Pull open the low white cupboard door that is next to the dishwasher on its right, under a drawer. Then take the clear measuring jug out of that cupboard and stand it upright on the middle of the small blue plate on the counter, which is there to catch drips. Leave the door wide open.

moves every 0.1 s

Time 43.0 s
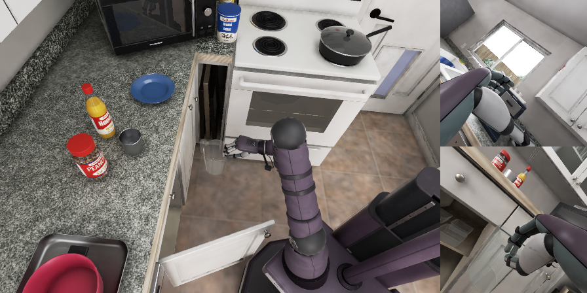C555 R525749416441580514421440514000t515534639i523549640m506549641r491536558l477536552e557644362 L533629189420490560555530578114t515524637i521391641m504391641r487390636l472389618e681653184

R494431522501514500500
R492431521501515500500
R491430519500515501500
R490430519500516501500
R489430518500516501500e523480446
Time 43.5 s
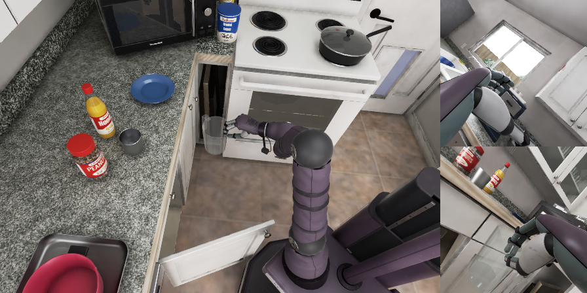C555 R522725425445580524425440527000t515534639i523548640m506549641r491536558l477536552e565631340 L533629189420490560555530578114t515524637i521391641m504391641r487390636l472389618e681653184

R489430517501516500500m499489493e521485448
R488430516501515500500
R487430516501515500500
R485430516501514501500
R482431516501514501500
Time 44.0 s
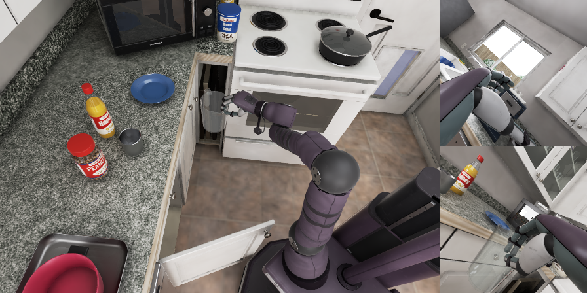C555 R517695433452580536433440543000t515534639i523548640m506549641r491536558l477536552e572626322 L533629189420490560555530578114t515524637i521391641m504391641r487390636l472389618e681653185

R478432516501513501500
R471436516500512501500e502499488
R464440517501510500500
R454450517501508500500
R446459517
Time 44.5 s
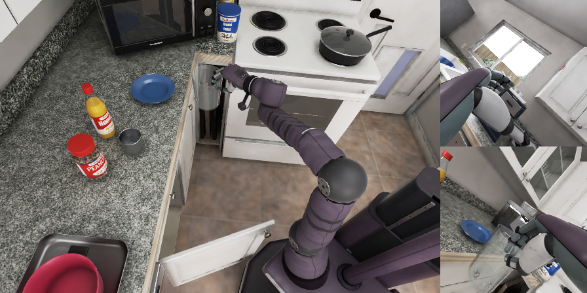C555 R506670441458580543440440553000t515534639i523548640m506549641r491536558l477536552e573626318 L533629189420490560555530578114t515524637i521391641m504391641r487390636l472389618e681653184

R438470516501503501500
R435479516
R432488516
R431494516501501501500
R430499517
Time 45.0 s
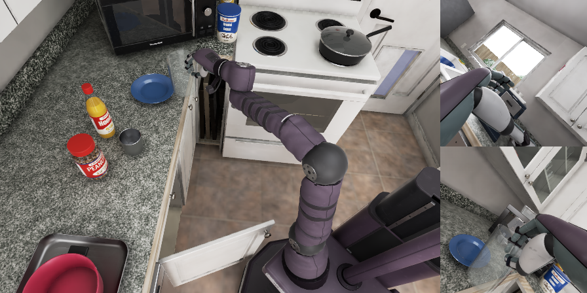C555 R481662448460580545442440555000t515534639i523548640m506549641r491536558l477536552e566628331 L533629189420490560555530578114t515524637i521391641m504391641r487390636l472389618e681653184

R432501517501502500500
R441502515
R452502513501502501500
R460500511
R465500511500501501500t499515496i498490495e481518526
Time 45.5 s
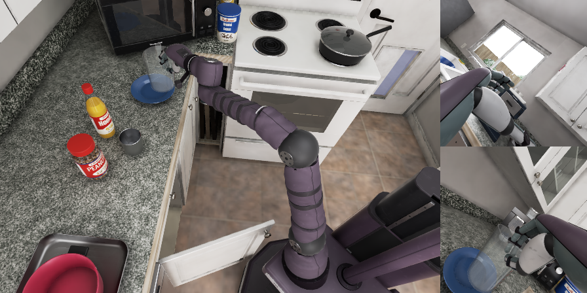C555 R458664455461580546444440556000t515534639i523548640m506549641r491536558l477536552e556635345 L533629189420490560555530578114t515524637i521391641m504391641r487390636l472389618e681653184

R468500510500502500500
R477499509
hold
R496497503501500501500
hold
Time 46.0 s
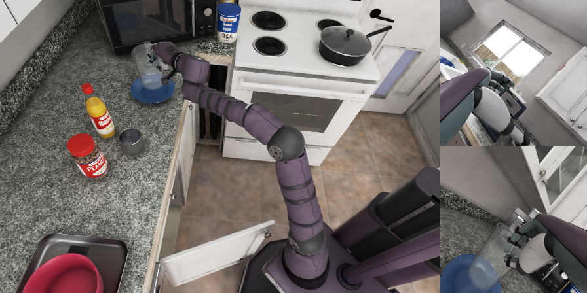C555 R449665458462580546444440558000t515533639i524547640m506549641r491536558l477536552e551640352 L532629189420490560555530578114t515524637i521391641m504391641r487390636l472389618e681653184

R501497500
hold
hold
R499504501500500500500
R497512503499500499500
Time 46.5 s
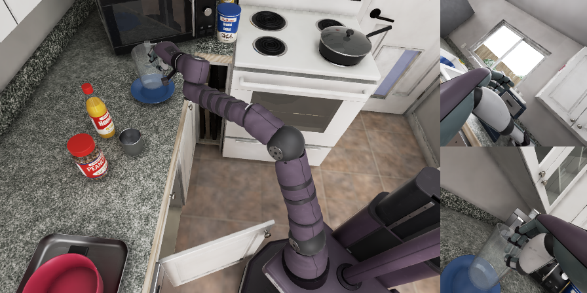C555 R449665458461580546445440557000t515533639i524547640m506549641r491536558l477536552e551640352 L533629189420490560555530578114t515524637i521391641m504391641r487390636l472389618e681653184

R496519504498500499500
R496521504497500499500
R498518503
R499516501
R500515501e490501495
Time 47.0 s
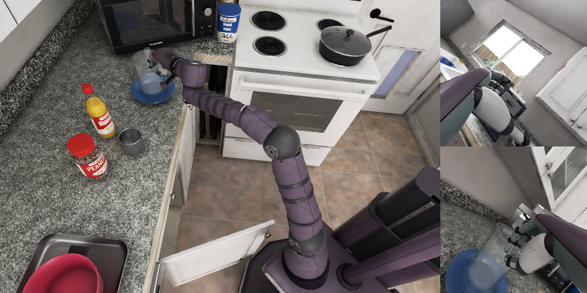C555 R448673459462582544444442559000t515533639i524547640m506549641r491536558l477536552e549642354 L532629189420490560555530578114t515524637i521391641m504391641r487390636l472389618e681653184

R501511500500500500500e486501490
R501508500e484501487
R501504499e485501487
Re488501490
Rt500517495
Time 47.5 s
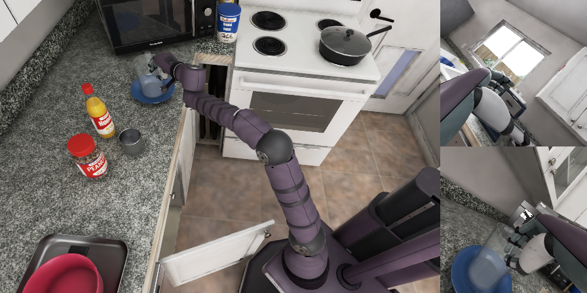C555 R448677459462582543443443559000t515533639i524547640m506549641r491536558l477536552e544643350 L532629189420490560555530578114t515524637i521391641m504391641r487390636l472389618e681653185

hold
hold
hold
hold
hold
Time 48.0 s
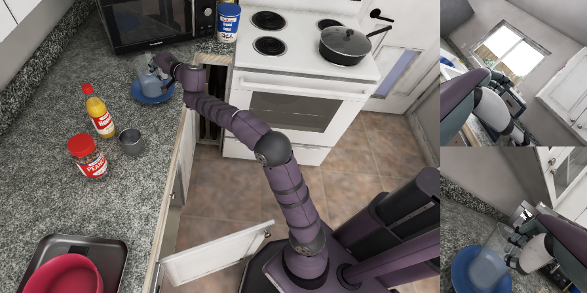C555 R448678459463582544444443559000t515533639i524547640m506549641r491536558l477536552e543643349 L532629189420490560555530578114t515524637i521391641m504391641r487390636l472389618e681653184

hold
R501497500
hold
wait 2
Rt500515495
R501498500t500507498i499496498m500495497
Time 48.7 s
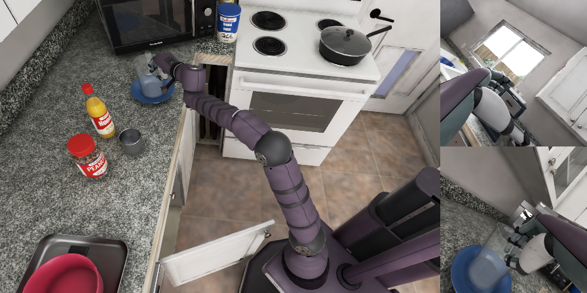C555 R448677459463582544444443559000t515533639i524547640m506549641r491536558l477536552e543643349 L532629189420490560555530578114t515524637i521391641m504391641r487390636l472389618e681653184

R501499500t500499500i500501500m500501500
Rt500498500i500503500m500502500
R501499500t500496500i500504500m500504500
Rt500489500i501512500m500512499r500498503l500498503
Rt500476499i500519500m500523499r500497507l500498505
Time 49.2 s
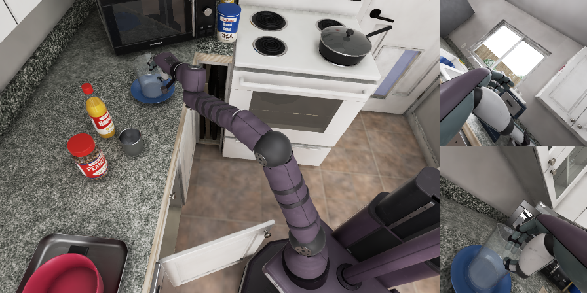C555 R448677459462582544444442559019t515524640i524558640m506559640r491535560l477534554e543643349 L533629189420490560555530578114t515524637i521391641m504391641r487390636l472389618e681653184

R501497500t500476500i500524501m500520500r500497508l500498505
R501494500t500485500i499518501m500516500r500499507l500499506
R501492500r500499505l500499505e510498509
R501491500500501500500l500499504e514499513
R501489500r500500502e516499515
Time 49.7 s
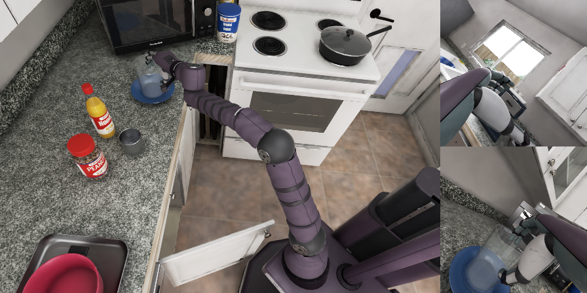C555 R448676460463582544444443560060t515504640i523579641m506580640r491532569l477532562e545643351 L533629189420490560555530578114t515524637i521391641m504391641r487390636l472389618e681653184

R502479500e515499512
R502468499500501501500e511499509
R508461491500502501500
R516462480500504500500
R526464469500505500500
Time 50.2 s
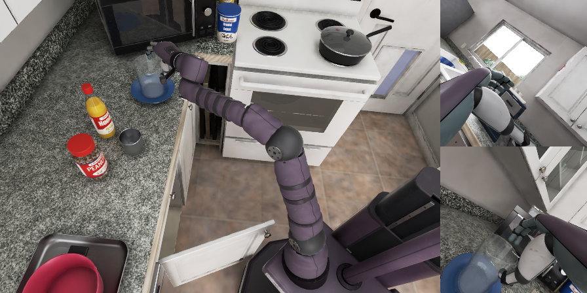C555 R450665458463581545446442561060t515504640i523579641m506580640r491532570l477532562e550641352 L532629189420490560555530578114t515524637i521391641m504391641r487390636l472389618e681653184

R534470461500506499500
R538475459500506500500
R539479459499506500500
R536482462499505500500
R532484466499505499500
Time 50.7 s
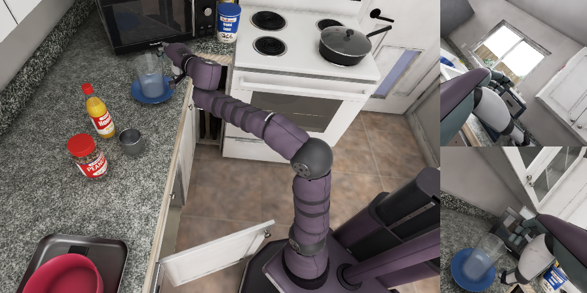C555 R463655442467581548451442565060t515504640i523579641m506580640r491532570l477532562e561630334 L533629189420490560555530578114t515524637i521391641m504391641r487390636l472389618e681653184

R523488475e516491470
R513493485e508495482
R506498493500501500500e503498491
Re501499497
R501500499
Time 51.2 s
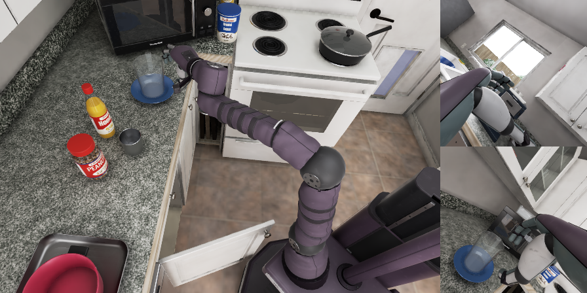C555 R468652436469582549453442566060t515504640i523579641m506580640r491532570l477532562e565628327 L533629189420490560555530578114t515524637i521391641m504391641r487390636l472389618e681653184

hold
hold
hold
hold
hold
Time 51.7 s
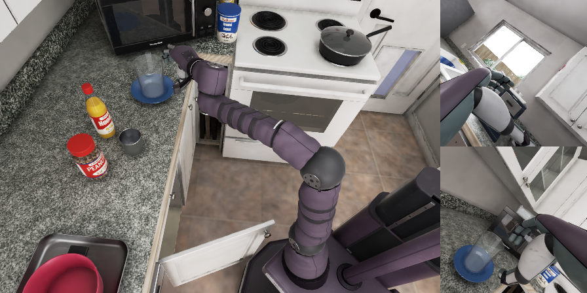C555 R468652436469582549453442566060t515504640i523579641m506580640r491532570l477532562e565628326 L533629189420490560555530578114t515524637i521391641m504391641r487390636l472389618e681653184

R501500500
hold
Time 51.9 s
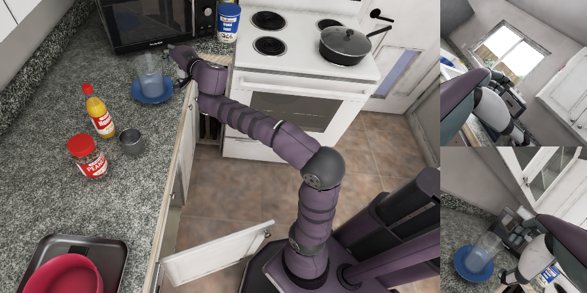C555 R468652436469582549453442566060t515504640i523579641m506580640r491532570l477532562e565628326 L533629189420490560555530578114t515524637i521391641m504391641r487390636l472389618e681653184

hold
hold
hold
hold
hold
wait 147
done
